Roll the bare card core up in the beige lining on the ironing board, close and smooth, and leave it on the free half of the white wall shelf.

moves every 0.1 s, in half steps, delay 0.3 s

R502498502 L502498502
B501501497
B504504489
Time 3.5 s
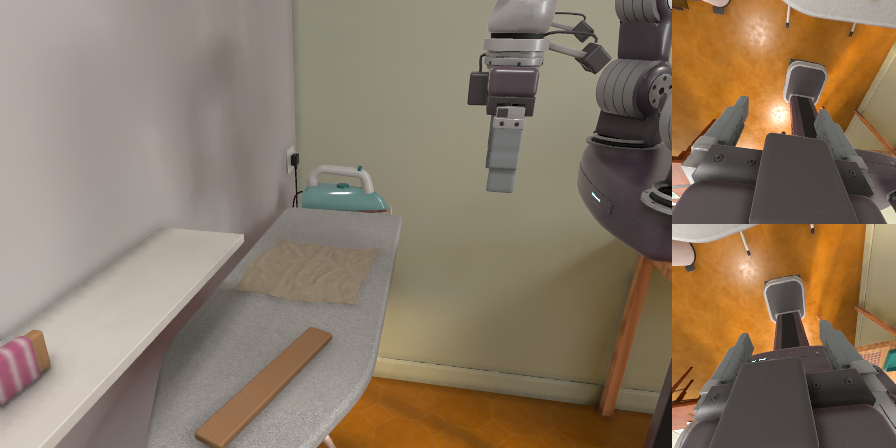C521 R575539461501600500528499596094e631448481 L547545392500600500528500596094e605449393

R500500500 L500500500 B508507477
B512511465
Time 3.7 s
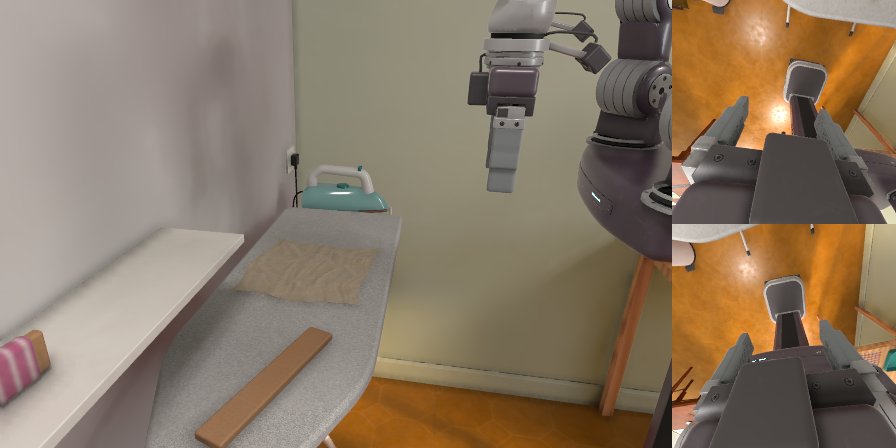C521 R575539461501600501528499596094e631448481 L547545393500600500528500596094e605449393

B515514454
B519517444
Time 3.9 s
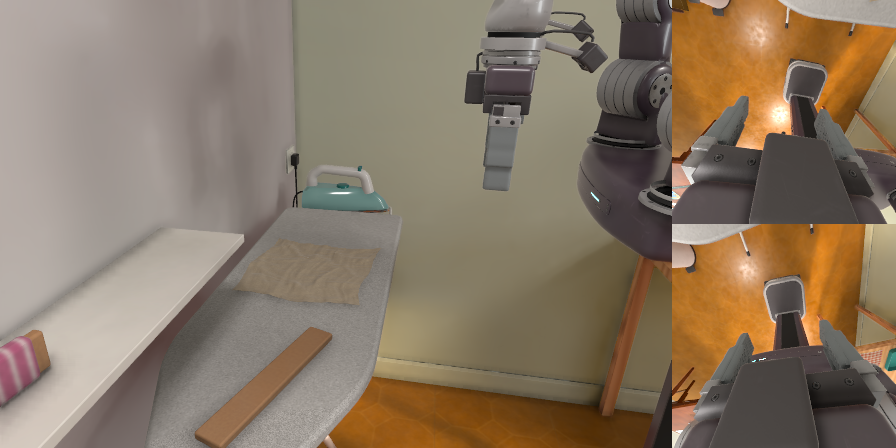C521 R575539462501600500530499596094e631448481 L546545394500600500530500595094e603449394

B522519435
B524520428
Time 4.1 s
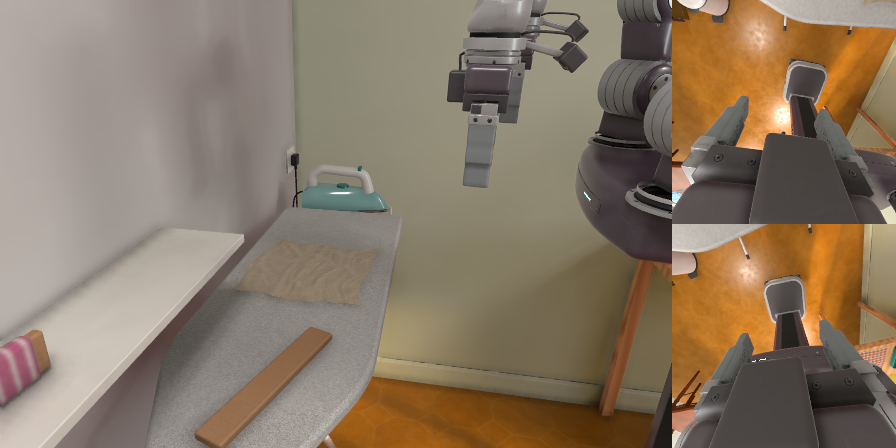C521 R573539464501600500535499594094e630448480 L540545398500600500535500594094e599449394

B526522423
B528523419
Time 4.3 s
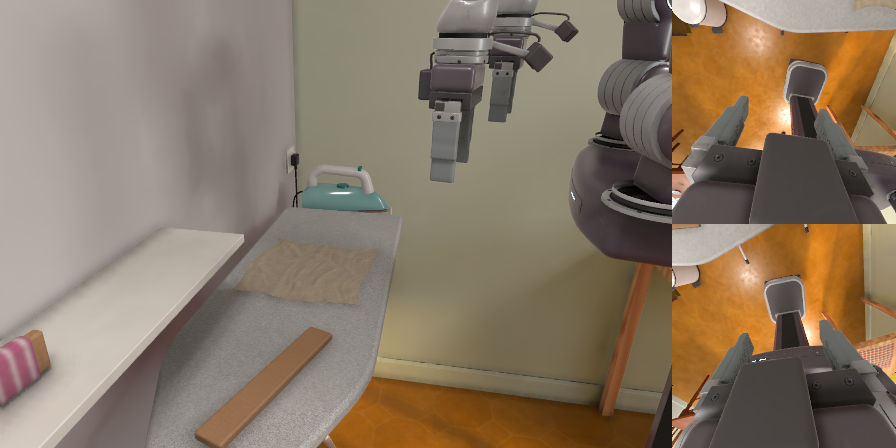C521 R571539467501600500543499590094e630448478 L532545404500600500543500590094e591449395

B528523419
B528523420
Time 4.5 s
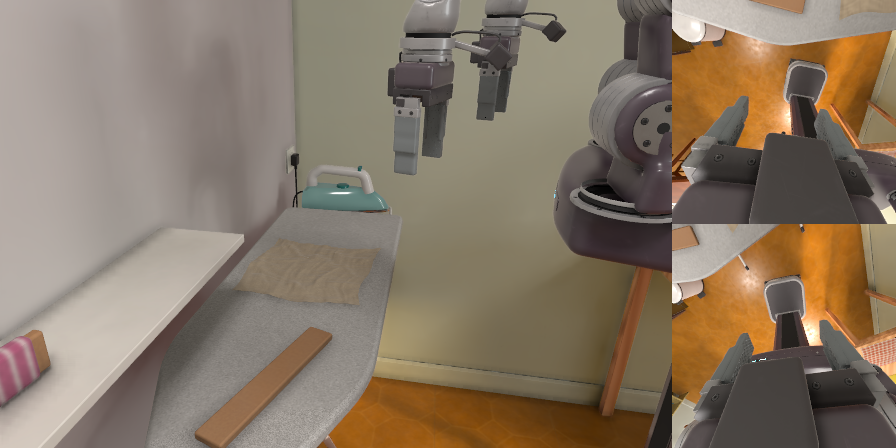C521 R568539471501600500552499585094e628448477 L523545413500600500552500585094e581449398

B528523420
B526522425
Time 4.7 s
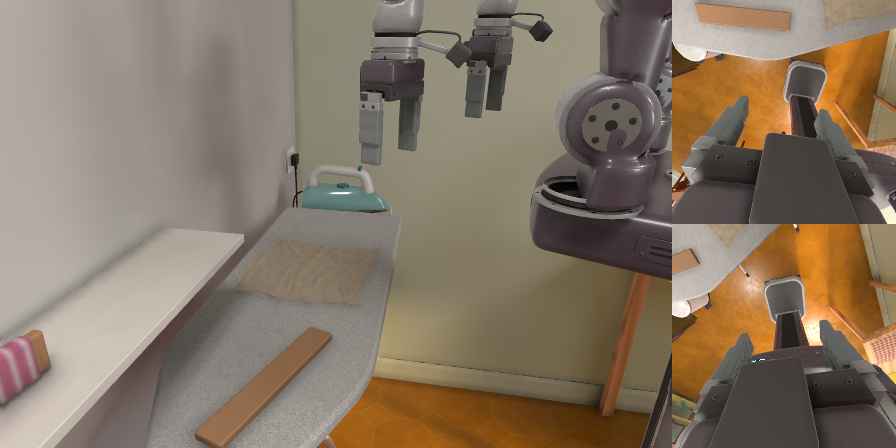C521 R566539476501600500562499579094e626448475 L514545424500600500562500578094e571449402

B523520431
B521518438
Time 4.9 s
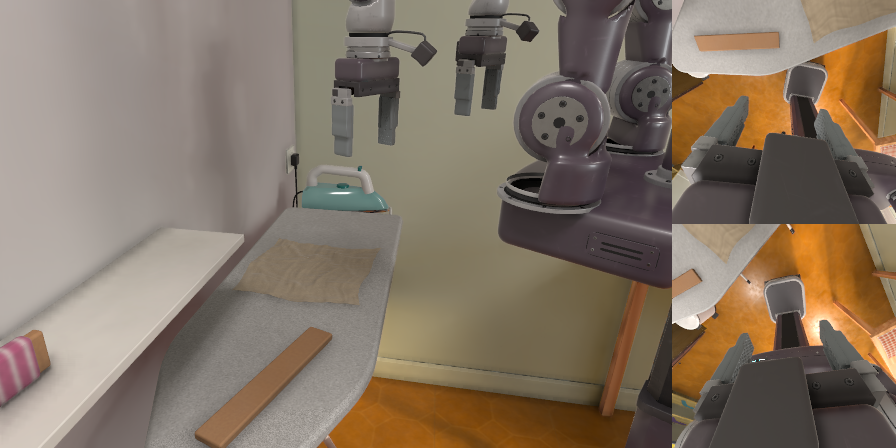C521 R564539482501600500571499571094e624448473 L507546436500600500571500571094e560449407

B518516446
B515513456
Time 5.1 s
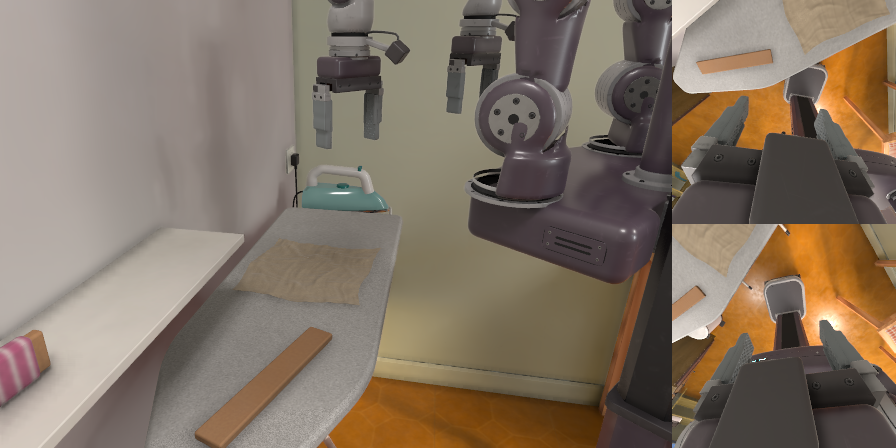C521 R563539487501600500578499563094e622448472 L501546447500600500578500562094e551449414

B511510466
B507506478
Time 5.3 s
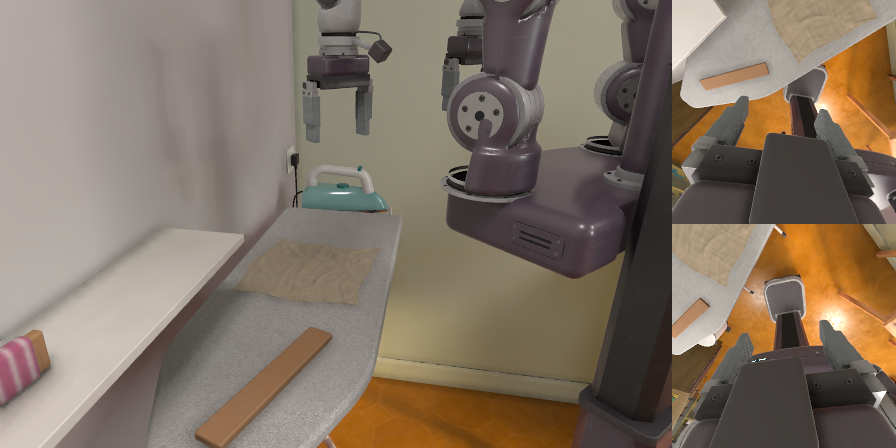C521 R563539491501600500583499556094e620448471 L498546457500600500583500555094e544449419

hold
hold
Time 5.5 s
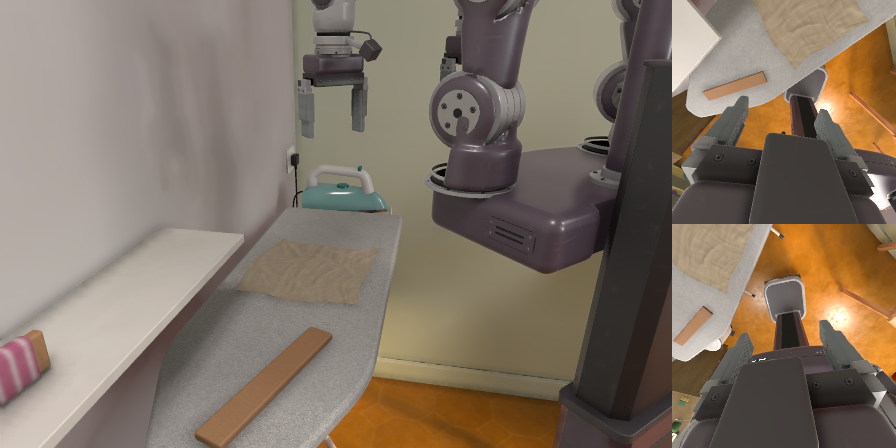C521 R563539494501600500586499551094e619448470 L496546464500600500586500550094e539449424

hold
hold
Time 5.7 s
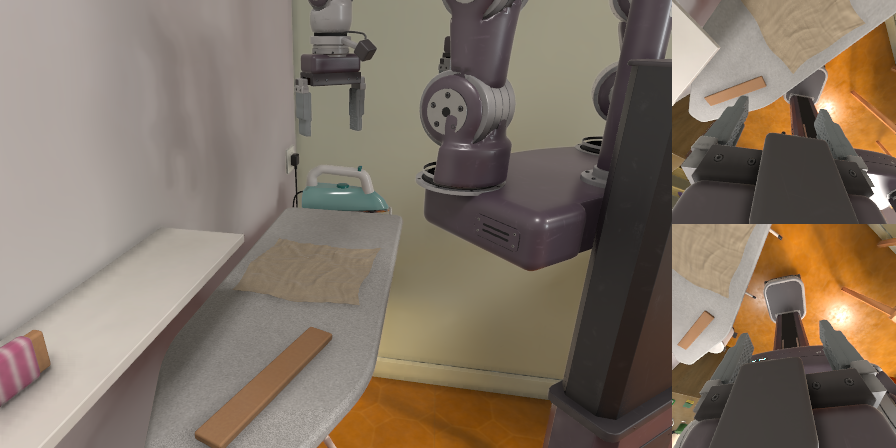C521 R563539496501600500588499548094e618448470 L495546467501600500588500548094e537449427

hold
hold
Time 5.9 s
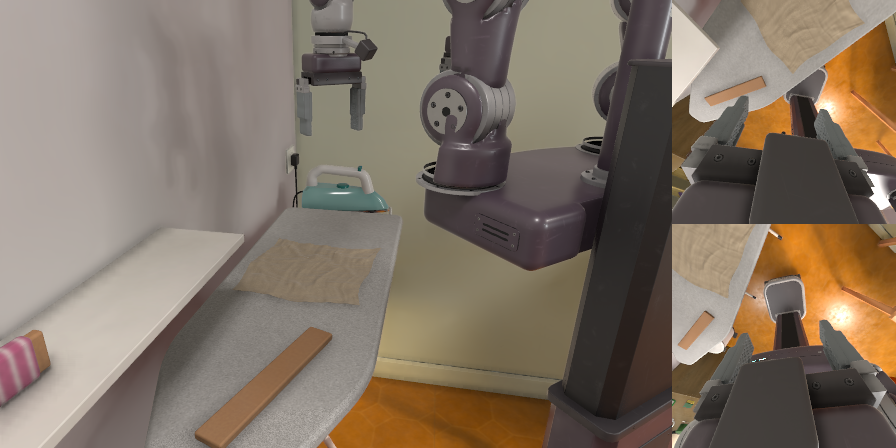C521 R564539495501600500588499548094e618448470 L496545467500600500588500548094e537449427

R496508502500496500500 L497506495500494500500
R494520501500492500492 L493514487500486500500
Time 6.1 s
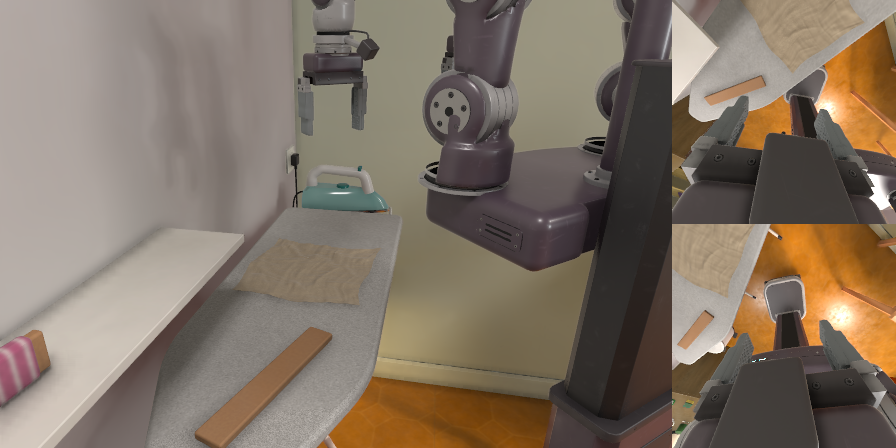C521 R564539495501600500588499548094e618448470 L496545467500600500588500548094e537449427

R488538503500488500500 L483528476500474500500
R482552503498484499492 L475542467500464500495
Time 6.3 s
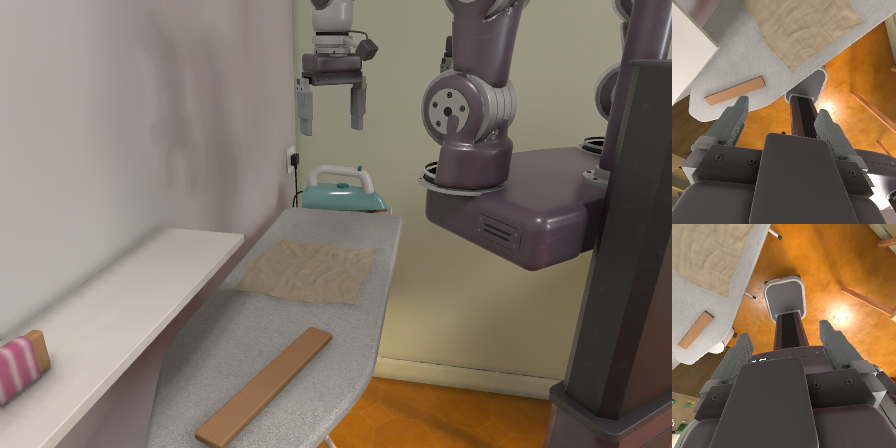C521 R564539495501600500587499549094e618448470 L496546467500600500588500548094e537449427

R472568506498478499500 L465558454500450500500
R467580507500472500491 L458570444500438500497
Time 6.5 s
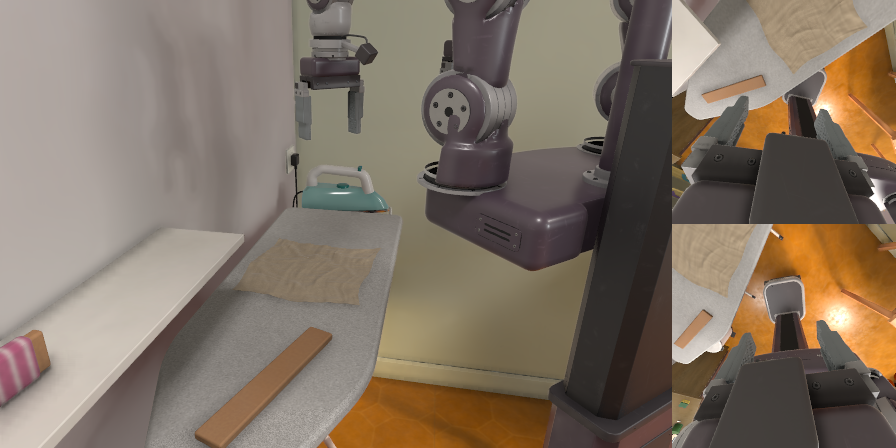C521 R563542496501600500586499552086e616448471 L494548465500600500584500554094e536449427

R464586507500470500500 L453578437499432502500
R467588507500470500492 L451582433499428502497
